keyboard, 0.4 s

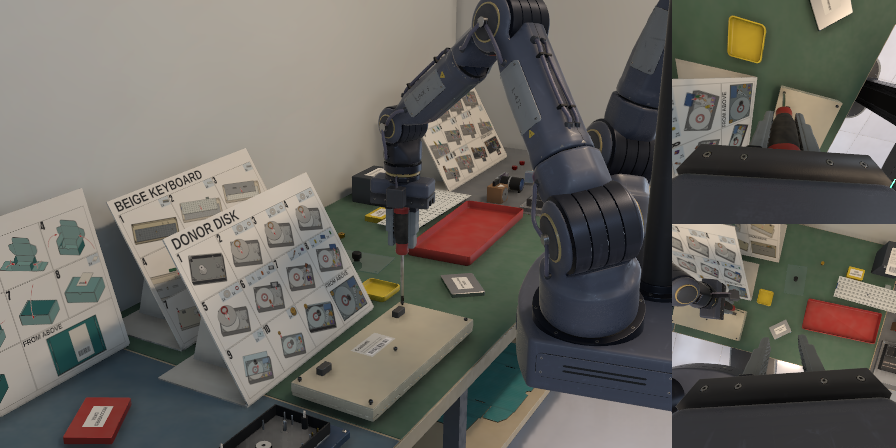R 287 291 1705, -38 92 10, 23 -1 97, 38. L 111 586 1531, 0 100 1, 92 1 -40, 29. Base. Camera 754, -1 34 94, 100 2 0

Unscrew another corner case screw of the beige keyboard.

L> d3 w1 q51 x28
